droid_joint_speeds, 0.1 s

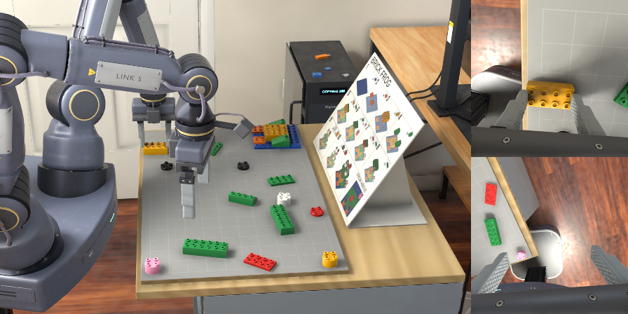R joints -21 15 -3 96 -19 76 24, 422 -161 287, 0 0 -100, 0 -100 0, 110. L joints 40 13 -28 130 -6 20 42, 170 456 43, 0 0 -100, 97 23 0, 57. Torso joints 467. Base. Camera 689 -1326 1031, -15 86 -49, 99 17 1

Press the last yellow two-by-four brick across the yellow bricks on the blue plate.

[0.00, 0.00, 0.00, 0.00, 0.00, 0.00, 0.00, 0.00, -0.07, -0.08, -0.05, 0.01, -0.06, 0.06, 0.05, 0.57, 0.000, 0.000, 0.000, 0.00]
